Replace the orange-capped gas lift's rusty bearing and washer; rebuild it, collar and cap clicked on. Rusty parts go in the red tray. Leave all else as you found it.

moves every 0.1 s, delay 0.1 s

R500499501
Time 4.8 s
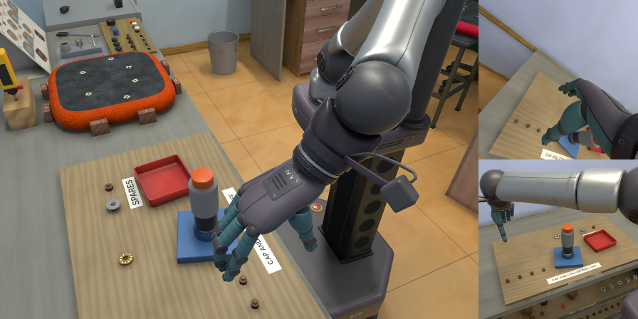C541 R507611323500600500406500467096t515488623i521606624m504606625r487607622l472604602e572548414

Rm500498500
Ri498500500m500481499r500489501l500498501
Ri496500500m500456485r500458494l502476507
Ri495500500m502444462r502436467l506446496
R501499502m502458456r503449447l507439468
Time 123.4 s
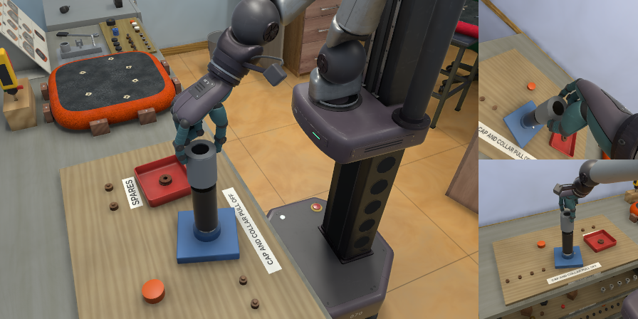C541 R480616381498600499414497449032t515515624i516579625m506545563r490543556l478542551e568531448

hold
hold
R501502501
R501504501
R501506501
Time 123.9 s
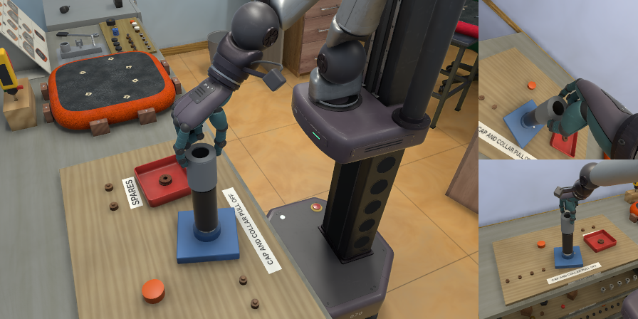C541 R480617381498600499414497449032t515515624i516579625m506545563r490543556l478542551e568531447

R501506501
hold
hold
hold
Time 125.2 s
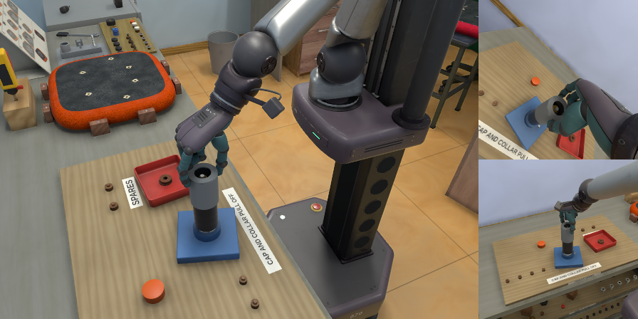C541 R481631381498600499414497449032t515515624i516579625m506545563r490543556l478542551e565533439

R500512501t500505500i500495500
Rt500499500i500501500
Rt500497500i500503500
R501501501t500495500i500505500
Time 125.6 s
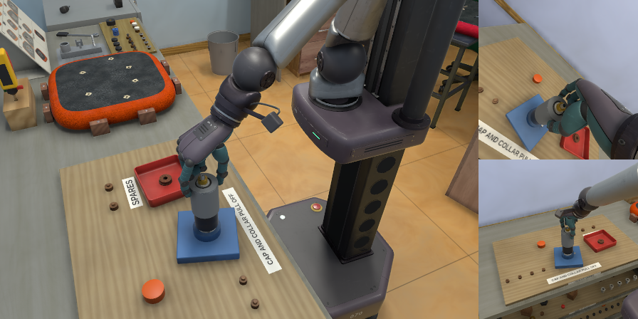C541 R480635381497600499414497449035t515513624i515581626m506545563r490543556l478542551e564533438

Rt500491500i500509500m500499505r500498504l501498502
Rt500493500i500507500m500499506l501497503
Rt500496500i500503500m500500506r500498507l500499504
Rm500500506r500500504l500499503
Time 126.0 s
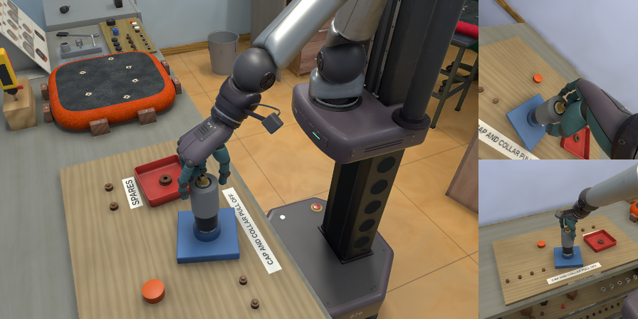C541 R481636381498600499414497449046t515505624i515589626m506544567r490541559l479539553e564533438

Rm500500506r500500503
Rm500499506r500500502l500500502
R501496501m500500506r500500502l501500502
R501488501r500500502
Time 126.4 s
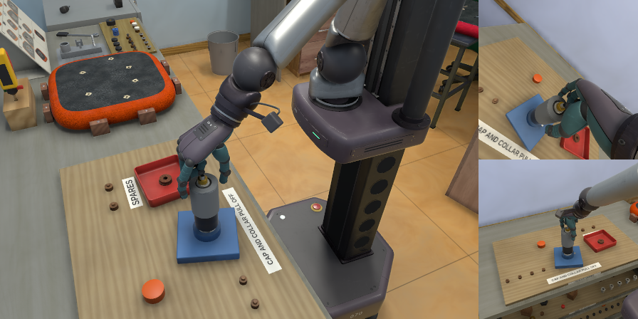C541 R480635381497600499414497449046t515505624i515588626m506543572r490541563l478539557e564533438

R500475500m500501504r500500502l501500502
R499459500l500500502e512494517
R497455497t500504500i500497500m500500499r500499501e510496514
R492461490500501500500m500500498
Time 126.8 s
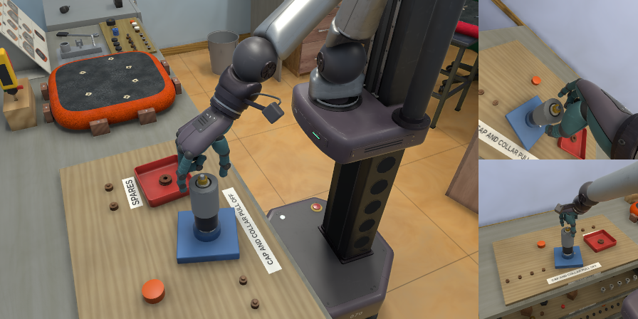C541 R480627381497600499414497449046t515505624i515588626m506544577r490541566l479539559e567532443

R485481479500502500500t500504500i500497500
R477503468500503500500t500504500i500496500
R471522459500505500500t500504500m500500499
R467533455500505500500t500499500i500501500
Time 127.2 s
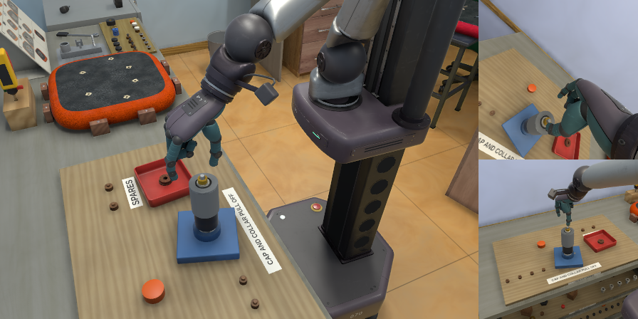C541 R474622371497600499412497452038t515510624i515583626m506544575r490540566l479539559e565536432

R467539454499506500500t500505500i500495500m500500499
R468542456499506500500t500501500i500498500
R471546460499506500500t500507500i500493500m500500499r500500499l500500499
R475549466499506500500t500499500i500501500m500499500r500500501l501500500
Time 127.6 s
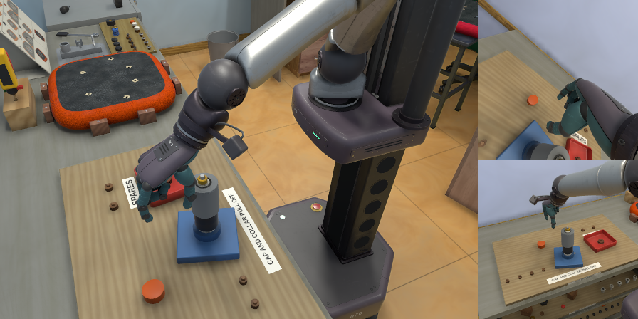C541 R464634357498600499410498457034t515513624i515580626m506544574r490540566l479539559e557548413

R481553473499505500500t500499500
R487555481499504501500m500500501r500500501l500500501
R492550489
R496541495
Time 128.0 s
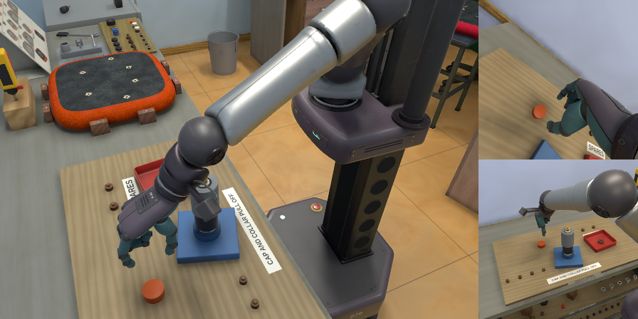C541 R457652348498600499407498462035t515512625i515581626m506543574r490540567l479539560e550562401

R498526499
R500514501
hold
hold
